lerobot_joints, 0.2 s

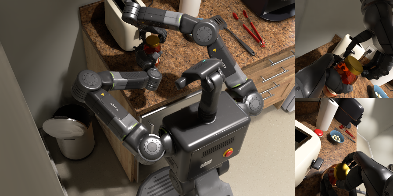R joints 135 -9 -130 52 -57 115 -43, 529 -59 1087, 0 -1 -100, -13 -99 1, 59, tips 15 10 124, 21 83 125, 4 85 126, -13 77 121, -27 79 109. L joints 115 22 -113 123 -166 72 9, 521 -57 1029, 50 -81 -29, -85 -53 1, 76, tips 15 -3 124, 21 -94 126, 4 -94 126, -13 -94 121, -27 -91 109. Torso joints 220. Camera -423 543 2217, 49 -31 -82, -48 -88 5
{"right_j1.pos": 135.4, "right_j2.pos": -9.3, "right_j3.pos": -130.2, "right_j4.pos": 51.9, "right_j5.pos": -56.8, "right_j6.pos": 114.6, "right_j7.pos": -43.1, "right_grip.pos": 61, "right_thumb_x.pos": 15.2, "right_thumb_y.pos": 10.2, "right_thumb_z.pos": 124.3, "right_index_x.pos": 21.4, "right_index_y.pos": 82.7, "right_index_z.pos": 125.2, "right_middle_x.pos": 4.1, "right_middle_y.pos": 84.7, "right_middle_z.pos": 125.6, "right_ring_x.pos": -12.8, "right_ring_y.pos": 77.5, "right_ring_z.pos": 121.1, "right_little_x.pos": -27.5, "right_little_y.pos": 79.4, "right_little_z.pos": 109.0, "left_j1.pos": 115.1, "left_j2.pos": 22.3, "left_j3.pos": -113.3, "left_j4.pos": 122.9, "left_j5.pos": -165.7, "left_j6.pos": 72.0, "left_j7.pos": 9.4, "left_grip.pos": 79, "left_thumb_x.pos": 14.5, "left_thumb_y.pos": -2.9, "left_thumb_z.pos": 124.2, "left_index_x.pos": 21.1, "left_index_y.pos": -93.9, "left_index_z.pos": 125.6, "left_middle_x.pos": 3.9, "left_middle_y.pos": -94.5, "left_middle_z.pos": 125.7, "left_ring_x.pos": -12.9, "left_ring_y.pos": -94.3, "left_ring_z.pos": 121.4, "left_little_x.pos": -27.3, "left_little_y.pos": -91.1, "left_little_z.pos": 108.5, "t1.pos": 220.4}

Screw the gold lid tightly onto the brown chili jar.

{"right_j1.pos": 135.1, "right_j2.pos": -9.7, "right_j3.pos": -130.3, "right_j4.pos": 50.6, "right_j5.pos": -56.2, "right_j6.pos": 115.5, "right_j7.pos": -42.4, "right_grip.pos": 61, "right_thumb_x.pos": 15.2, "right_thumb_y.pos": 9.2, "right_thumb_z.pos": 124.3, "right_index_x.pos": 21.4, "right_index_y.pos": 83.6, "right_index_z.pos": 125.1, "right_middle_x.pos": 4.2, "right_middle_y.pos": 85.6, "right_middle_z.pos": 125.5, "right_ring_x.pos": -12.9, "right_ring_y.pos": 78.6, "right_ring_z.pos": 121.2, "right_little_x.pos": -27.4, "right_little_y.pos": 79.2, "right_little_z.pos": 109.0, "left_j1.pos": 115.1, "left_j2.pos": 21.5, "left_j3.pos": -113.0, "left_j4.pos": 122.8, "left_j5.pos": -164.9, "left_j6.pos": 73.8, "left_j7.pos": 9.7, "left_grip.pos": 79, "left_thumb_x.pos": 14.5, "left_thumb_y.pos": -1.8, "left_thumb_z.pos": 124.2, "left_index_x.pos": 21.1, "left_index_y.pos": -94.7, "left_index_z.pos": 125.5, "left_middle_x.pos": 3.9, "left_middle_y.pos": -95.3, "left_middle_z.pos": 125.7, "left_ring_x.pos": -13.0, "left_ring_y.pos": -95.4, "left_ring_z.pos": 121.4, "left_little_x.pos": -27.3, "left_little_y.pos": -91.0, "left_little_z.pos": 108.5, "t1.pos": 220.4}
